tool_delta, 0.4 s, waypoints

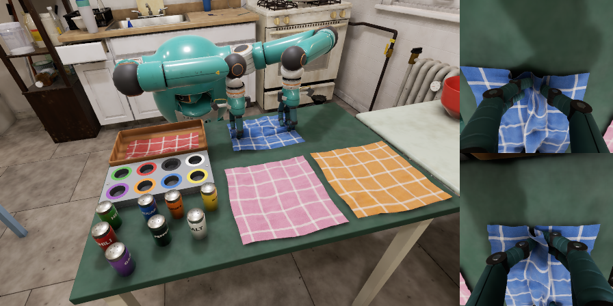R -1 462 700, 0 100 -3, -18 3 98, 6, tips 0 -8 145, 12 10 146, -12 19 147. L 180 462 736, 0 100 -4, 18 -4 -98, 17, tips 0 14 145, 12 -13 147, -12 -26 147. Base. Camera 480, -4 61 79, 100 6 0

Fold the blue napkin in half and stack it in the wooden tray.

R500498500500500500495t500506500i500493500m500499500 L500508502500501500483t500492500i500508500m500499500 B500500500
